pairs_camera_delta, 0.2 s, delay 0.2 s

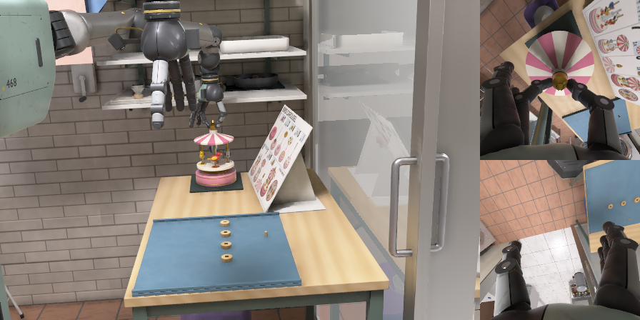R -118 -85 873, 4 96 27, 12 -27 96, 126, tips 0 -75 145, 23 74 147, 0 74 147, -23 74 147. L -97 -129 1844, 4 96 27, 85 10 -51, 18, tips 0 19 144, 23 -78 145, 0 -17 146, -23 -78 145. Base. Camera 591, -4 -96 -27

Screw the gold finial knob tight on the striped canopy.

R: position x=+1 y=+0 z=+0 thumb thumb_x=+0 thumb_y=+0 thumb_z=+0 index index_x=+0 index_y=+0 index_z=+0 middle middle_x=+0 middle_y=+0 middle_z=+0 ring ring_x=+0 ring_y=+0 ring_z=+0 | L: position x=+1 y=+0 z=+0 rotation rx=+0.1 ry=+3.2 rz=+0.9 grip=-15 thumb thumb_x=+0 thumb_y=-31 thumb_z=-17 index index_x=+0 index_y=+0 index_z=-1 middle middle_x=+0 middle_y=+44 middle_z=-29 ring ring_x=+0 ring_y=+0 ring_z=+0 | base forward=+0 left=+0 turn_left=+0.0
